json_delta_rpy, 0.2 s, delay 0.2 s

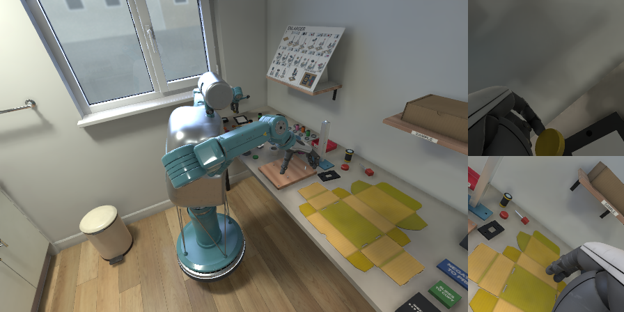R 382 -385 1042, 0 0 -100, 100 0 0, 96, tips 15 -12 123, 21 106 124, 4 106 125. L 406 689 819, 0 1 -100, 26 -97 -1, 18, tips 17 -23 107, 17 -68 108, 6 -45 64. Base. Camera 49 -941 1541, 15 81 -57, 97 -25 -9

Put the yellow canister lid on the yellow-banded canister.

{"left": {"position": {"x": -36.9, "y": -8.8, "z": 3.8}, "rotation": {"roll": 0.5, "pitch": -0.3, "yaw": 8.4}, "grip": 0.03}}
